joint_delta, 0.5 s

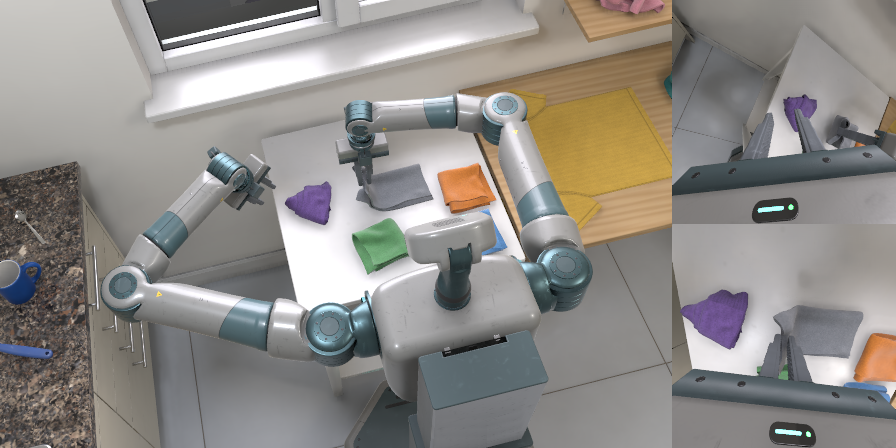R joints 89 8 -92 85 -91 87 79, 615 54 870, 1 1 -100, -4 -100 -1, 12. L joints 97 68 -91 120 -92 70 88, 583 321 961, 34 -25 -91, 50 -77 40, 40. Torso joints 635. Base. Camera -530 254 2536, 52 -5 -85, -22 -97 -8

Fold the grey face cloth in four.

R464674550625507421446497 L500501500500500500499500 B500500500
